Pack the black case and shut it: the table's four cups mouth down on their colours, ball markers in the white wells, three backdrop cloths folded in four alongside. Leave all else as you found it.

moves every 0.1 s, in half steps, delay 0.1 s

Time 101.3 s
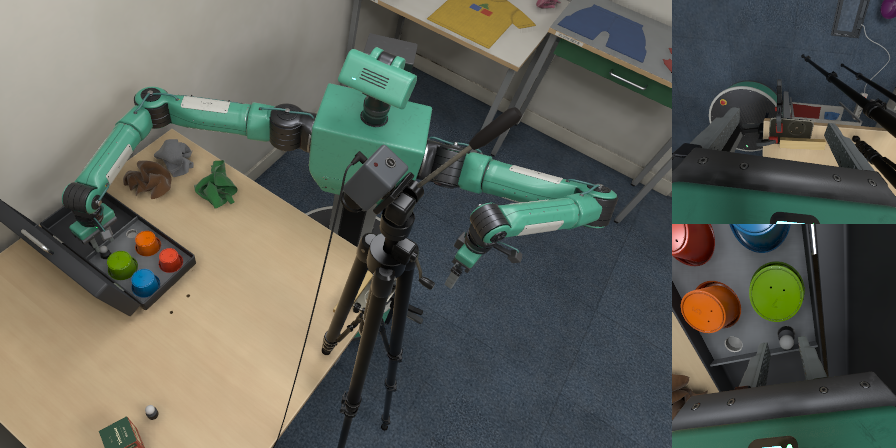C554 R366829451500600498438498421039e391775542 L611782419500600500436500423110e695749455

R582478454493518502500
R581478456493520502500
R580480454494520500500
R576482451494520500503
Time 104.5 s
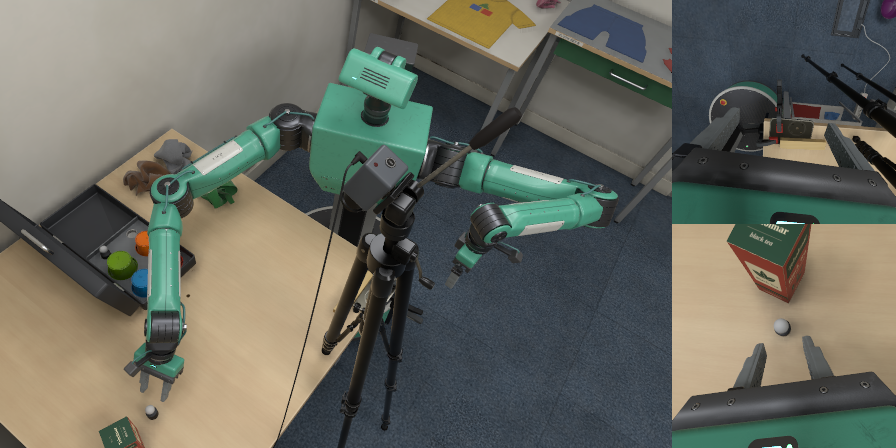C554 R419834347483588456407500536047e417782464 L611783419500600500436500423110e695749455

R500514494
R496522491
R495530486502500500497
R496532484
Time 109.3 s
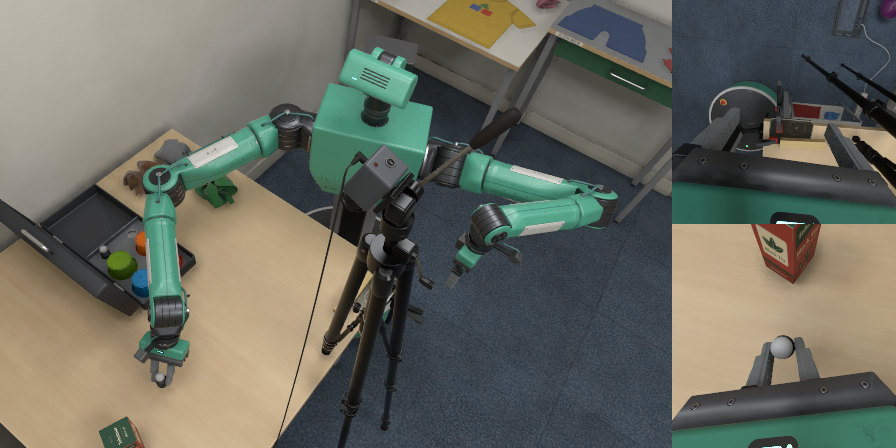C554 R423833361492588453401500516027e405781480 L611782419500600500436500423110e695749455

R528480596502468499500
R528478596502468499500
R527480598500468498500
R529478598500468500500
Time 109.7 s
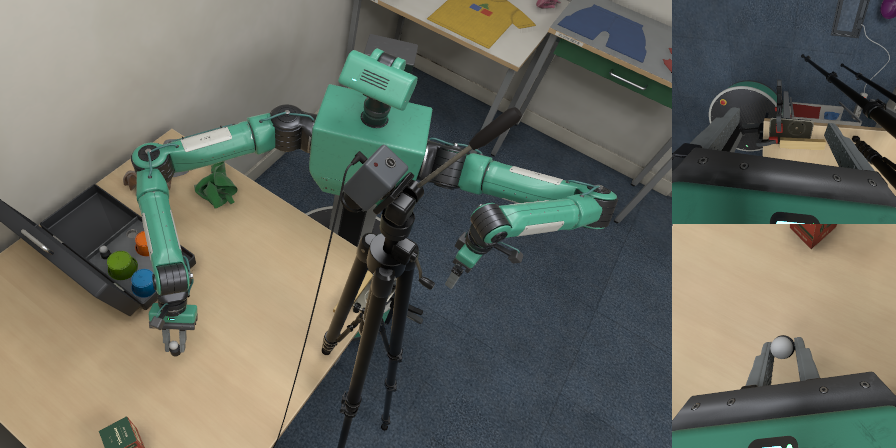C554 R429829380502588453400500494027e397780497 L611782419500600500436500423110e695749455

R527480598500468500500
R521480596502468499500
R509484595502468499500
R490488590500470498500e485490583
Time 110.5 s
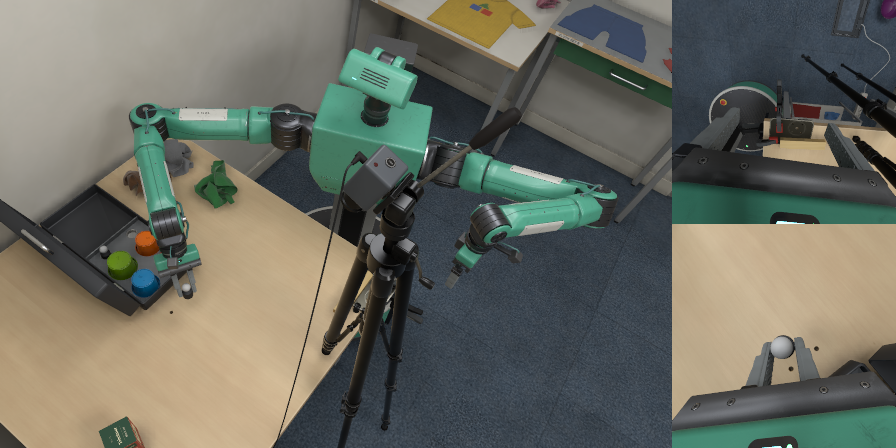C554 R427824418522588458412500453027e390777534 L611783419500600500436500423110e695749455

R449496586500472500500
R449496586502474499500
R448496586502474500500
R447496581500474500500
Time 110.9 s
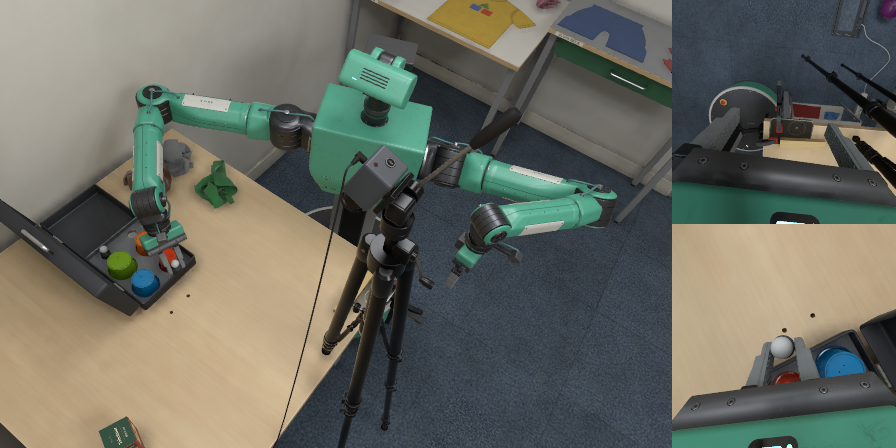C554 R417824436530588463423500436027e392775551 L611782419500600500436500423110e695749455

R443496579500476500500
R436498573500482500500
R427500568502486500500
R424502563502490500500e510500535
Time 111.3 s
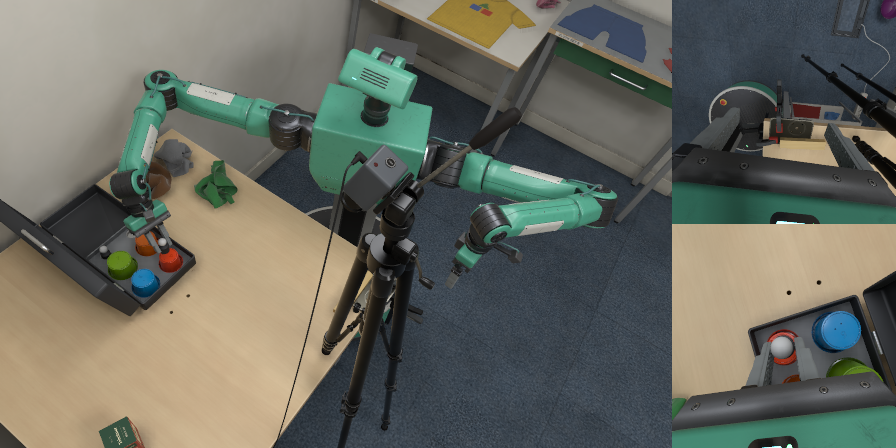C554 R404824452535588468433499425027e395773563 L611782419500600500436500423110e695749455

R423502561500492500500e511504532
R423502559500492500500
R423502561500492500500
R426504558500490500500
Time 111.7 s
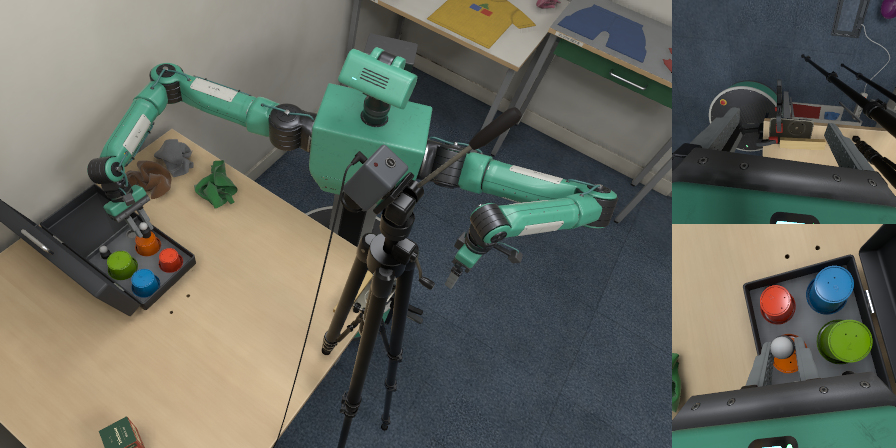C554 R387824464537588471438500421027e397773569 L611782419500600500436500423110e694749455

R431510555502492500500
R451518539502494500500
R471526524
R487534511
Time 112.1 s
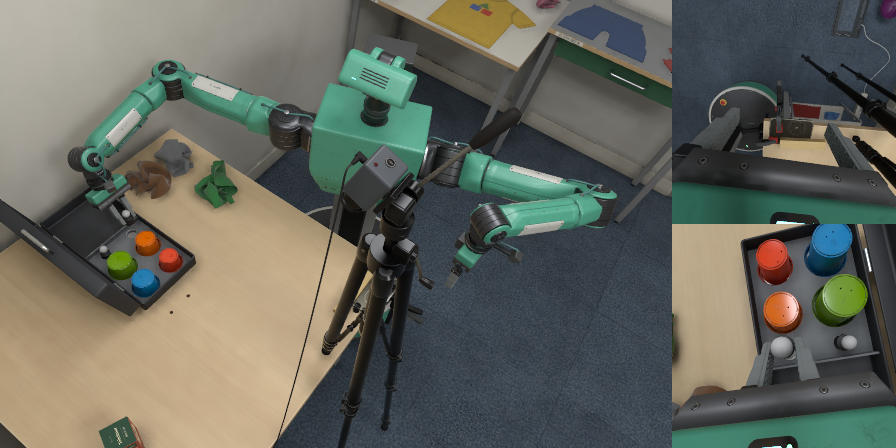C554 R375828474539588473443500418027e398773571 L611782419500600500436500423110e694749455

R497540505500500502500
R500542502
R502542500
R502534500
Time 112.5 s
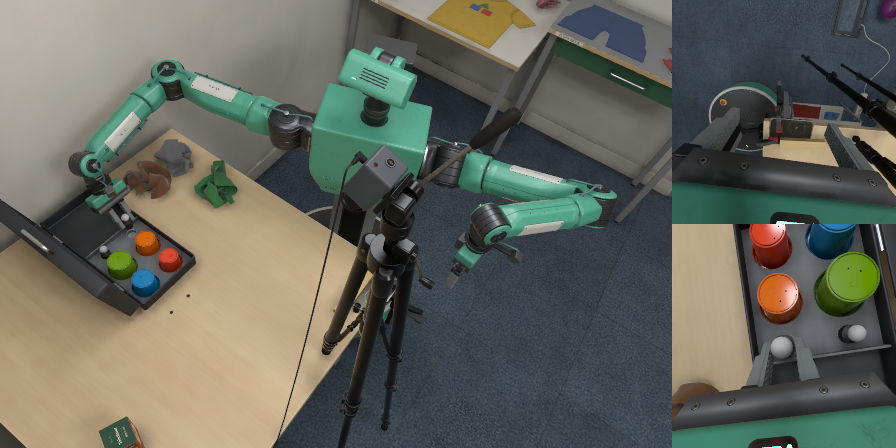C554 R373836475539588473443500418027e398772570 L611782419500600500436500423110e694749455

R501526502
R501514502
hold
hold
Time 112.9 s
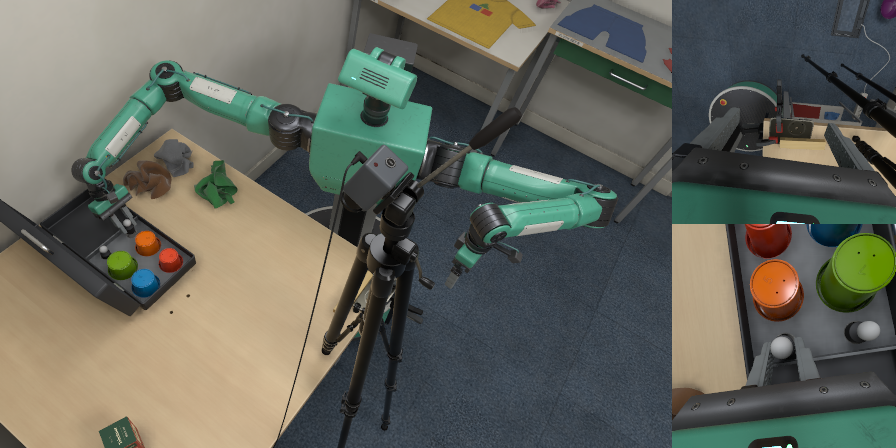C554 R373842475538588473443500418027e397772569 L611782419500600500436500423110e694749455

R502496500
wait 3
R502496499
hold
hold
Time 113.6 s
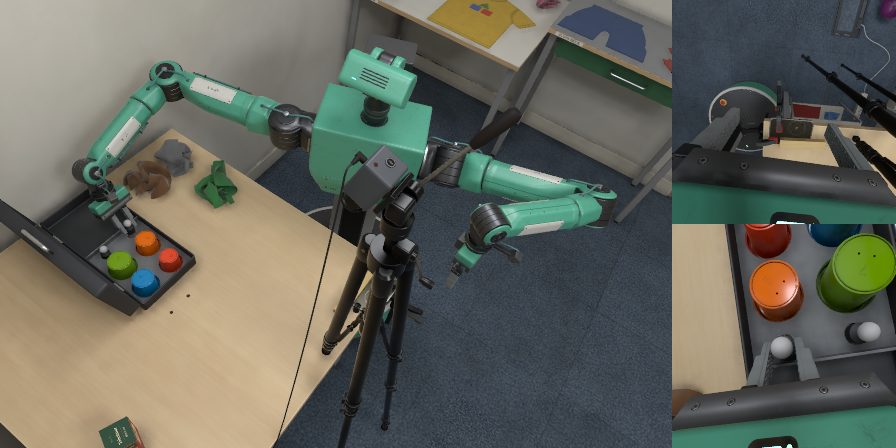C554 R373841475538588473443500418027e397772569 L611782419500600500436500423110e694749455

hold
R504500501
R504504501
R502506500
R502506500
R502506500
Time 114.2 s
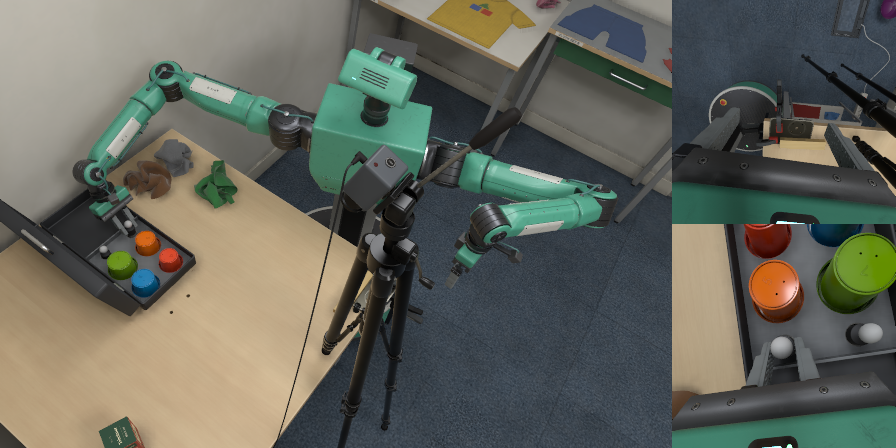C554 R374843474538588473443500418027e397772568 L611782419500600500436500423110e694749455

R501506502
R501504502
R502504500
R502504500
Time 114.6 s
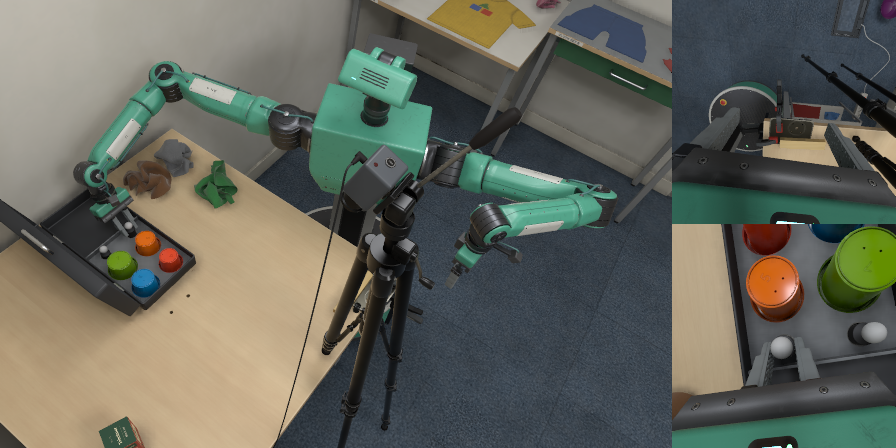C554 R374844474538588473443500418027e397772568 L611782419500600500436500423110e694749455

R502504500
R501504502e498508500
R501504502
R502504500
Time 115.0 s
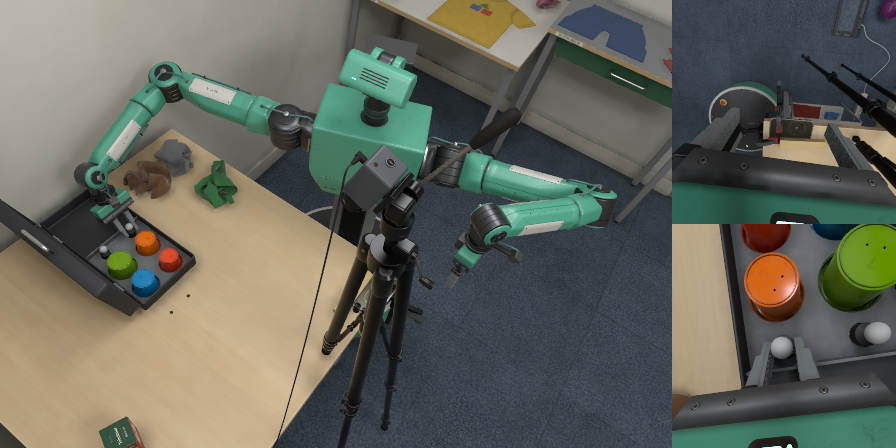C554 R374846474538588473443500418027e397773568 L611782419500600500436500423110e694749455

R502504500
R502498500
hold
hold
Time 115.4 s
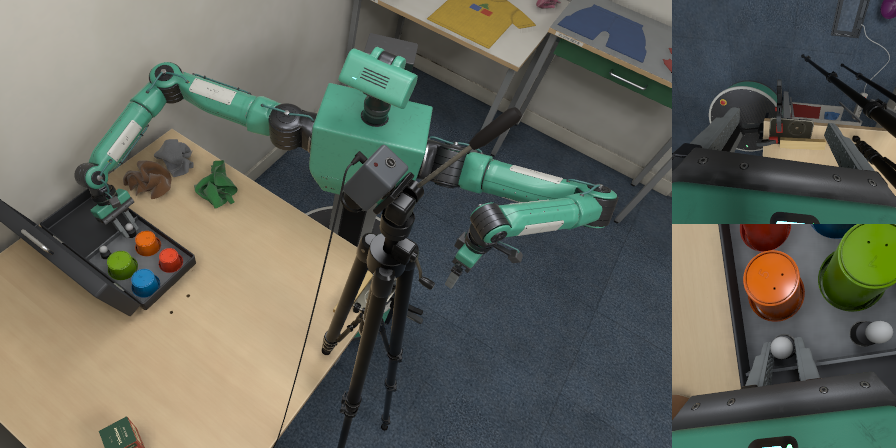C554 R374846474538588473443500418027e397773568 L611783419500600500436500423110e694749455

hold
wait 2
R502498500500500500511
hold
hold
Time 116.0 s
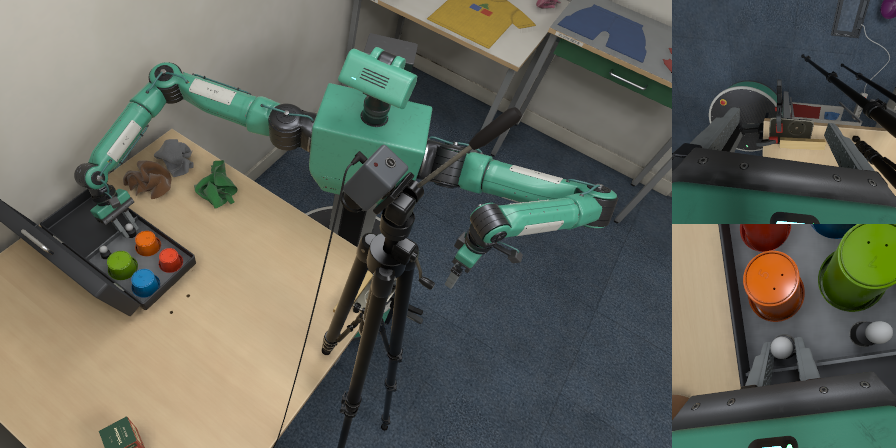C554 R374846474538588473443500418038e397773568 L611782419500600500436500423110e694749455

hold
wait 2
R499488504
R497478505
R494466507500498500500
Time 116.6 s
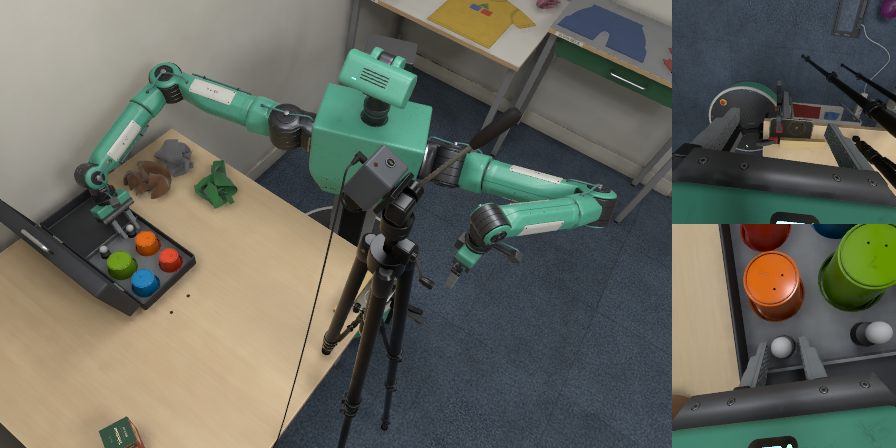C554 R373845475538588473443500418038e397773568 L611782419500600500436500423110e694749455

R496458507502498500500
R501448504504496507500
R510442502505494514500
R520440501507490520500
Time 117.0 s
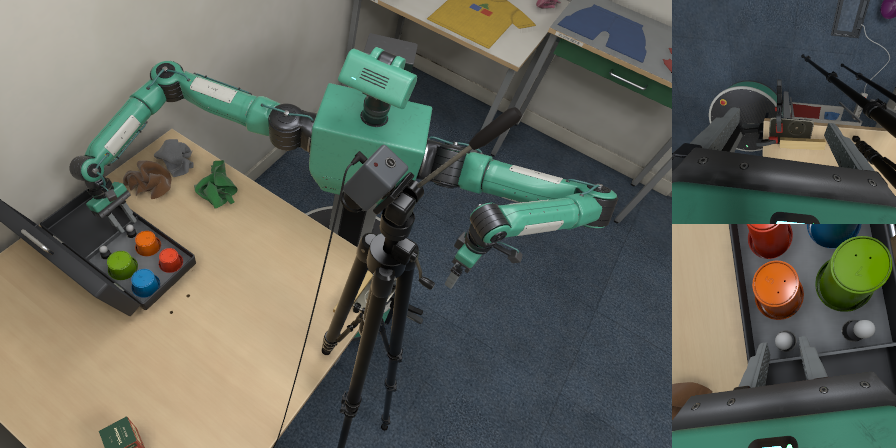C554 R373836476536590475445499417038e398772570 L611782419500600500436500423110e694749455

R533442498511488523500
R552458490511488521500
R568476484510490517500
R578494478509492515500e493506486
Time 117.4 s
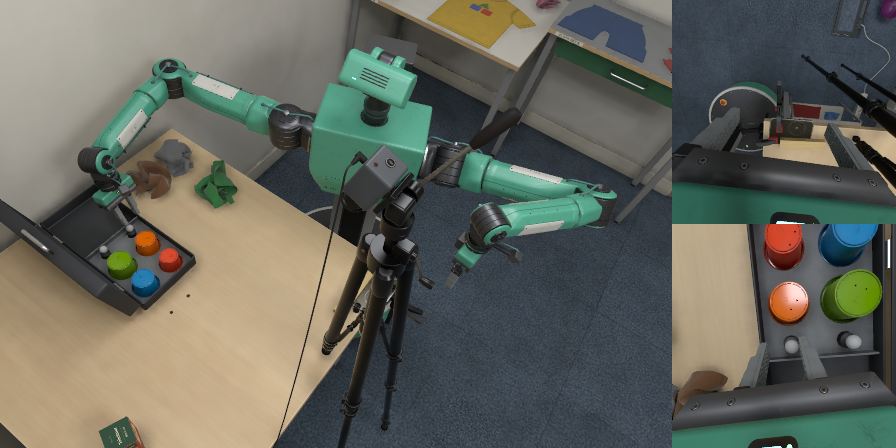C554 R381826474523596484451497413038e398772571 L611782419500600500436500423110e694749455

R584500476509494513500
R586502476507494512500
R588502477507492512500
R586502476507492512500
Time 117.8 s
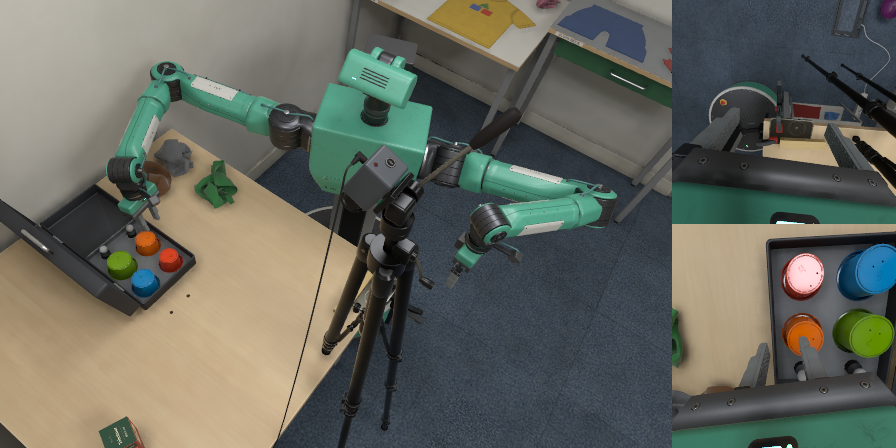C554 R398826469514599491456498410038e396772566 L611782419500600500436500423110e694749455

R587502474507492512500
R584502476507494514500
R582502477507494514503
R571502481508494510500
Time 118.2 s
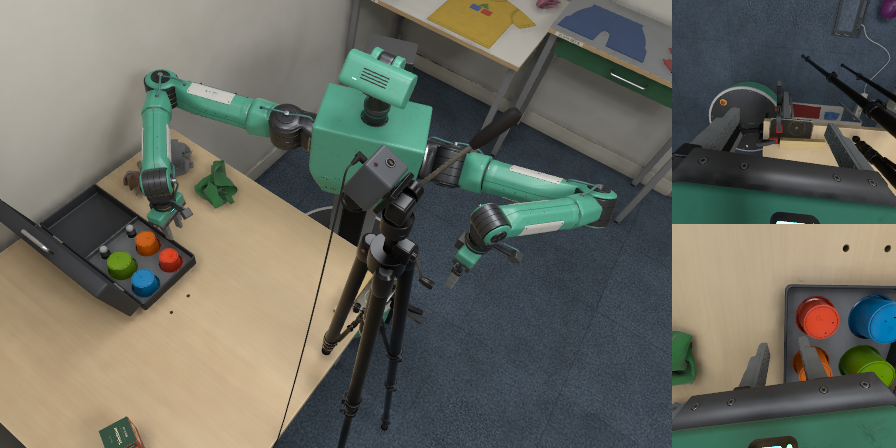C554 R416827464505600497460499408039e393774554 L611783419500600500436500423110e694749455

R551500486504496507500
R528500495
R510498500
R501498502500498500500
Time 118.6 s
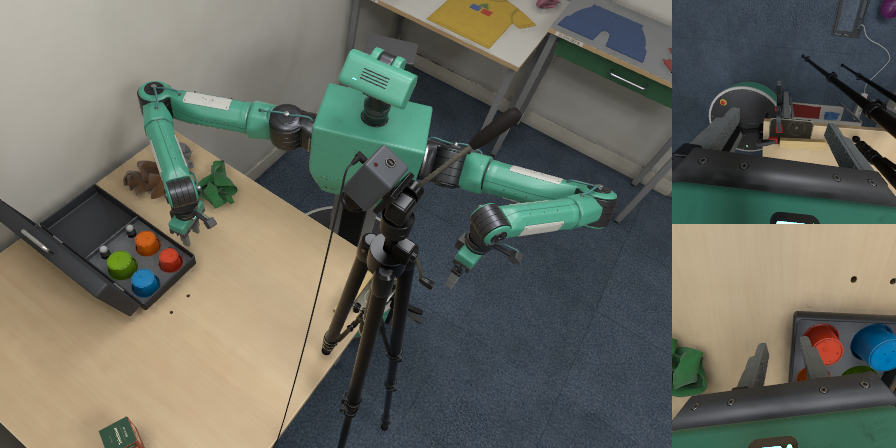C554 R425828461500600500463500407041e391775548 L611783419500600500436500423110e695749455

hold
hold
hold
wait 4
B496501497
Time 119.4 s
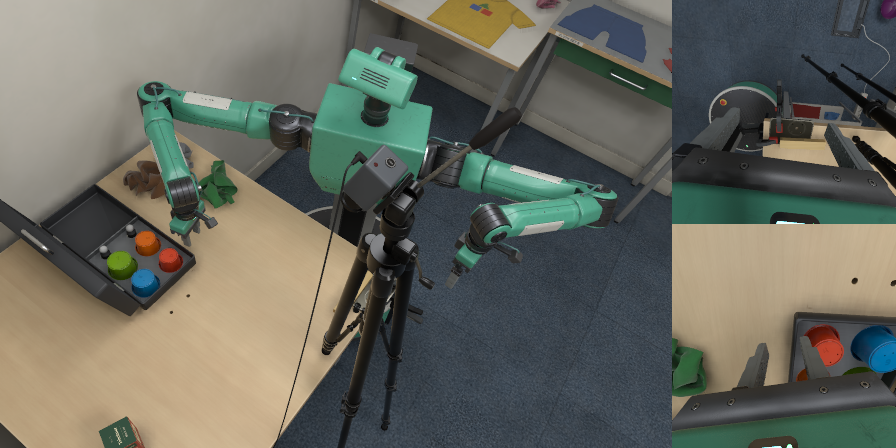C554 R425828461500600500463500407041e391775548 L611782419500600500436500423110e695749455

B486504487
R501498504 B471510474
B457515462
B448517455
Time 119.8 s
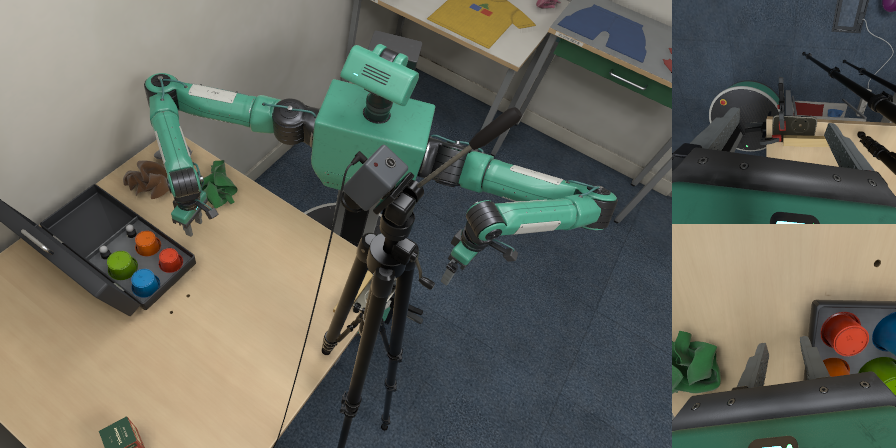C554 R426828479500600500457500410041e399775569 L609782425500600500431500428110e695749455

B445518452
B449518454
B456515461
B468511471
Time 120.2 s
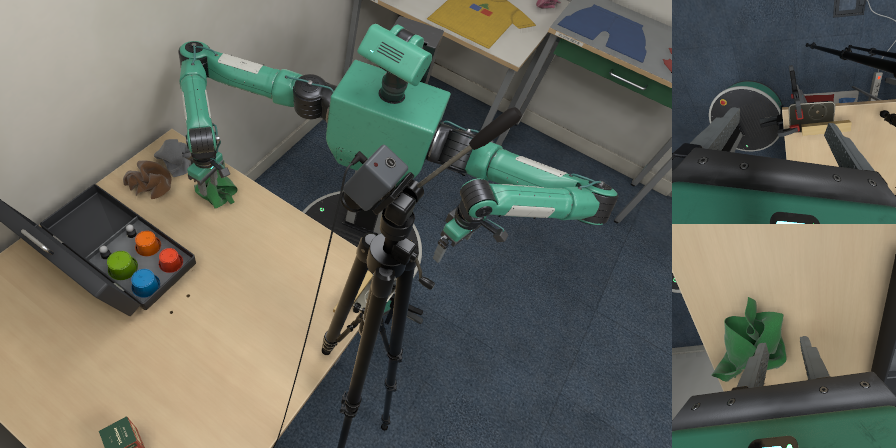C554 R432828516500600500446500416041e416775607 L606782438500600500422500437110e695749456

B483505485
hold
hold
hold
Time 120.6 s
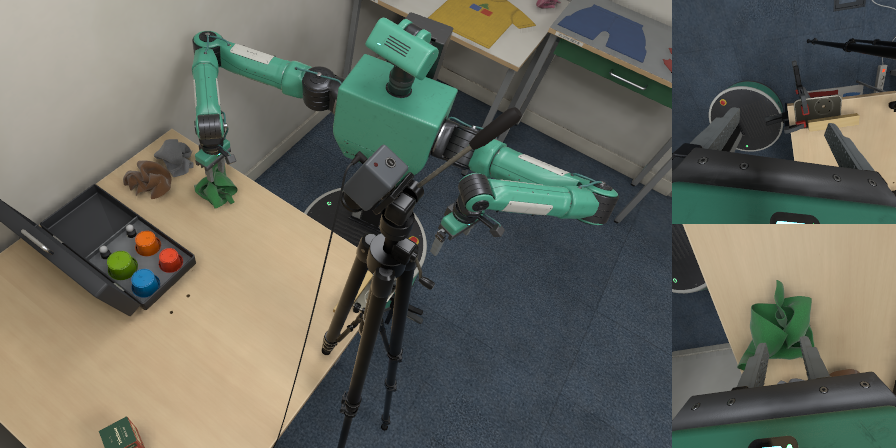C554 R433828522500600500444500417041e420775615 L605783440500600500421500439110e695749457

hold
hold
hold
hold
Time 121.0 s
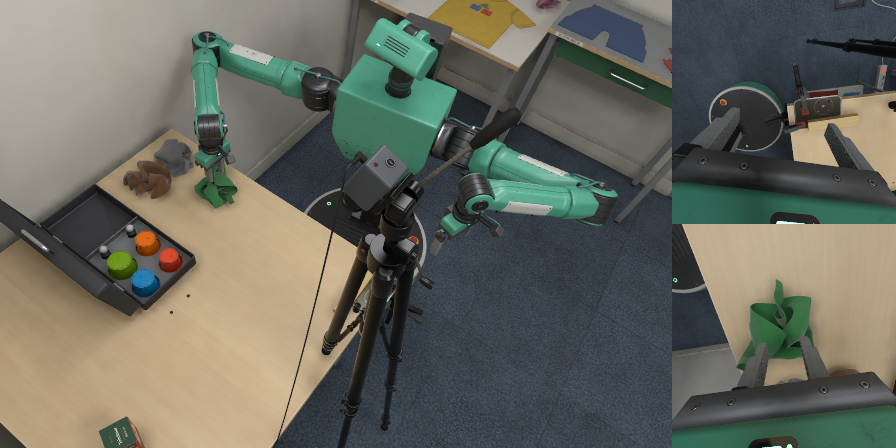C554 R434828523500600500444500417041e420775615 L606782441500600500421500439110e695749457

hold
hold
hold
R501494502 L501494502
R502484500e499486498 L502484500e498486500
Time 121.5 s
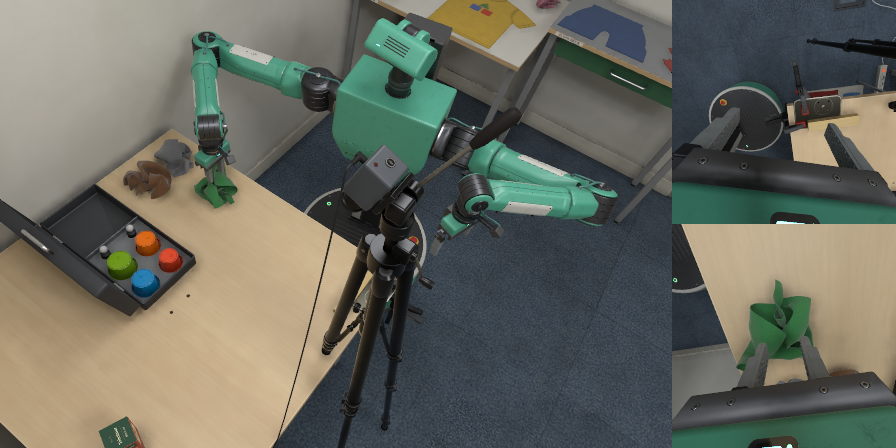C554 R434828523500600500444500417041e420775615 L606782441500600500421500439110e695749457

R502470500e499470498 L502470500e498470500
R502458500e499458498 L501458502e498458500
R501448502e499456498 L501450502e498454500
R500444502e499456498 L501444502e496452499
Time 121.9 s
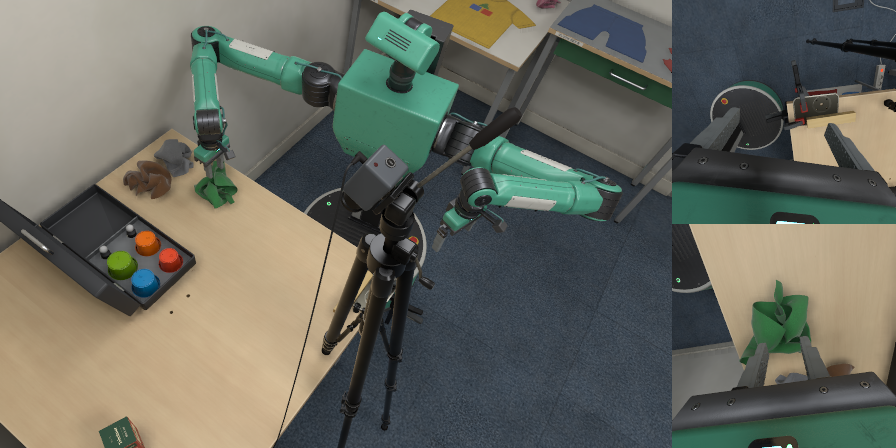C554 R434820523500600500444500417041e420768615 L606774441500600500421500439110e695741457

R500450502e499458498 L501450502e499456498
R502456500e499460498 L502456500e499458498
R502456500e499458498 L502458500e499458498
R502456500e499458498 L502458500e499456498
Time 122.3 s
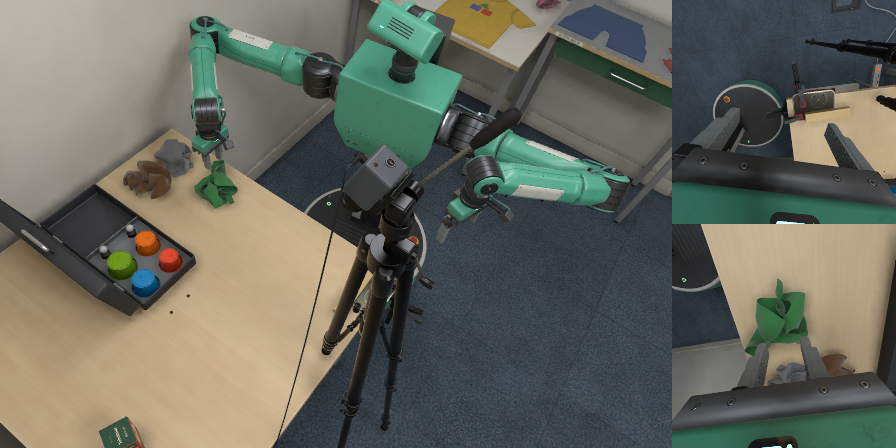C554 R434810523500600500444500417041e420759615 L606764441500600500421500439110e695732457

R501456502e499458498 L501458502e498458500
R501458502e499458498 L501456502e498458500
R502458500e499458498 L501458502e498458500
R502458500e499458498 L502458500e498458500
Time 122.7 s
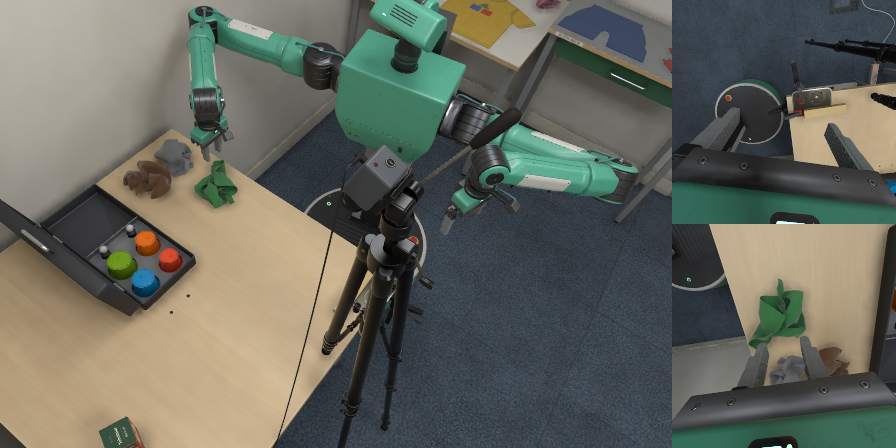C554 R434801523500600500444500417041e420750615 L606755441500600500421500439110e695723457

R502458500e499458498 L502460500e498458500
R501456502e499458498 L501456502e498458500
R501460502e499460498 L501460502e499460498
R501468502e499460498 L501468502e500462498
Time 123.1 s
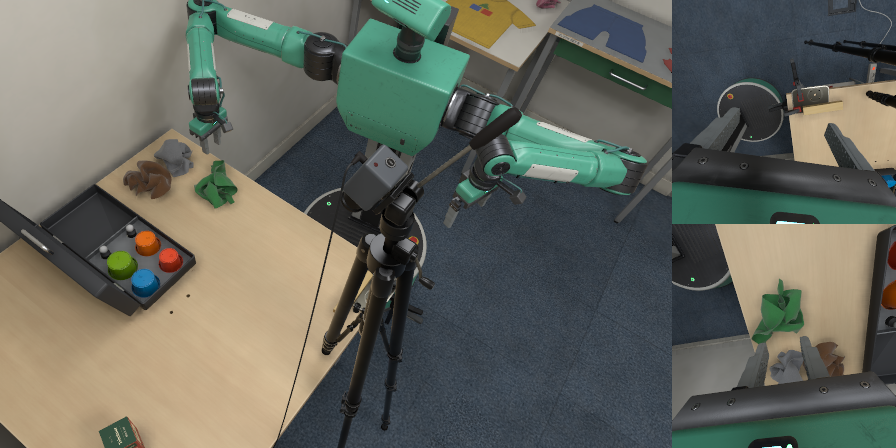C554 R434792523500600500444500417041e420741615 L606747441500600500421500439110e695714457

R501482502e499472498 L501484502e500476498
hold
hold
hold
